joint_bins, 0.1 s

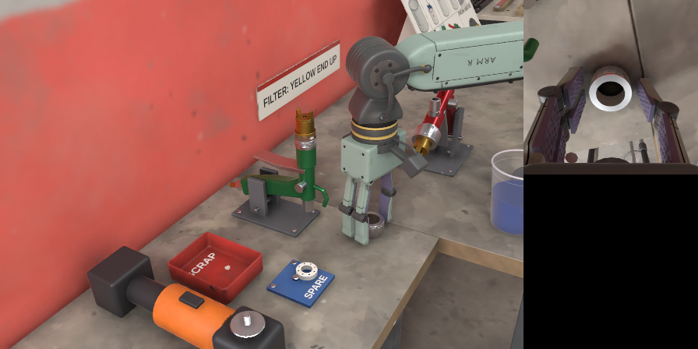R joints 47 98 -88 107 -82 90 -121, 704 63 23, 0 0 -100, 3 -100 0, 56. Torso joints 577. Camera 263 567 498, 71 -49 -50, -61 -79 -8

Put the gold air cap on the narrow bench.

128 129 129 128 129 129 128 119 128
